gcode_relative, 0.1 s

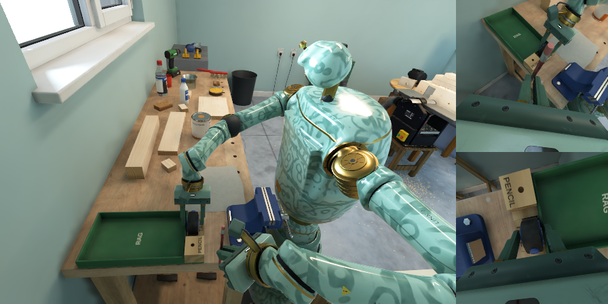R 497 176 54, 0 34 -94, 100 0 0, 50. L 415 371 197, 44 -56 -70, -79 -61 0, 7. Base. Camera 466 645 684, -11 -80 -59, -99 9 7

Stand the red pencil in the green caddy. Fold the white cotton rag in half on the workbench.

T1 G91 G1 X0.3 Y-3.6 Z8.0 A0.0 B0.0 C0.0 S55.8
T2 G91 G1 X4.3 Y-5.5 Z-1.1 A0.0 B0.0 C0.0 S0.0
